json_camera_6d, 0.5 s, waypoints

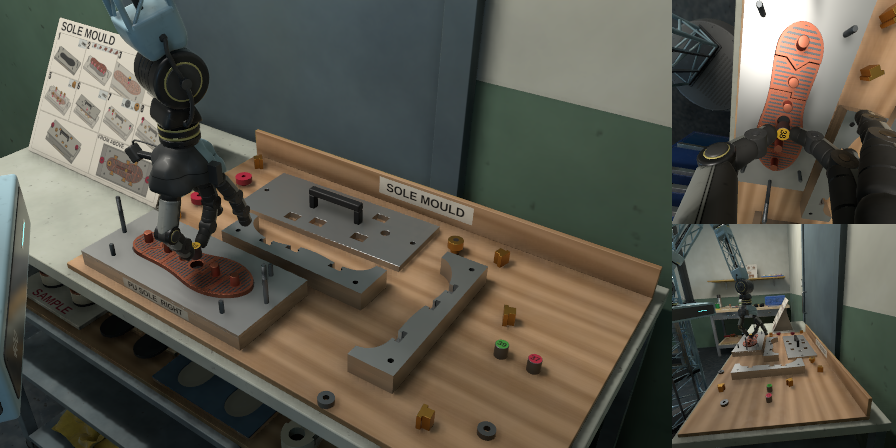R -224 26 1114, 0 84 54, 46 -48 74, 15, tips 0 -21 175, 30 100 174, 0 17 177, -30 97 176. Base. Camera 729, 0 -84 -55
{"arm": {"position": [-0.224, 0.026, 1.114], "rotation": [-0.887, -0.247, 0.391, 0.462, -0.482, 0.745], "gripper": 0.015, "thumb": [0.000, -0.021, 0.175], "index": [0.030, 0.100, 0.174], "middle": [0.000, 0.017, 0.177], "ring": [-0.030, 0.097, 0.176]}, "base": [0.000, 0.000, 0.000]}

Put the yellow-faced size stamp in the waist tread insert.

{"arm": {"position": [-0.226, 0.033, 1.119], "rotation": [-0.889, -0.248, 0.385, 0.459, -0.489, 0.742], "gripper": 0.000, "thumb": [0.000, -0.015, 0.174], "index": [0.030, 0.101, 0.174], "middle": [0.000, 0.006, 0.173], "ring": [-0.030, 0.098, 0.176]}, "base": [0.000, 0.000, 0.000]}
